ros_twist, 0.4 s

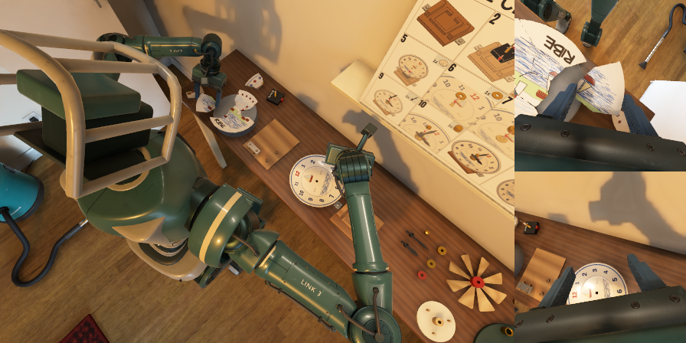R 413 -346 204, 61 17 -77, 27 -96 0, 83. L 410 190 85, -38 9 -92, -18 97 17, 72. Base. Camera 15 -349 906, 28 25 -93, 54 -84 -6

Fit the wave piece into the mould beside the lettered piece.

right_twist: {linear: {x: 0.000, y: 0.000, z: 0.000}, angular: {x: 0.00, y: 0.00, z: 0.00}}
right_gripper: {position: 0.083}
left_twist: {linear: {x: 0.022, y: -0.063, z: -0.042}, angular: {x: -0.02, y: 0.03, z: 0.05}}
left_gripper: {position: 0.067}
cmd_vel: {linear: {x: 0.000, y: 0.000}, angular: {z: 0.000}}
